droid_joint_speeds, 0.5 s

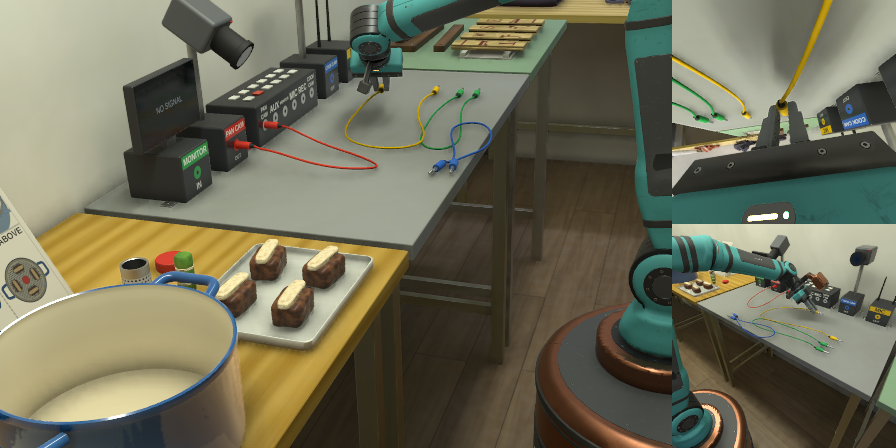R joints -18 5 106 -49 63 92, 750 70 920, 42 -56 -71, 80 60 0, 13. Camera -570 1464 1439, 67 -62 -41, -70 -71 -6

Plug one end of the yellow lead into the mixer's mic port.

[-0.04, -0.09, 0.10, 0.06, -0.50, -0.53, 1.00]
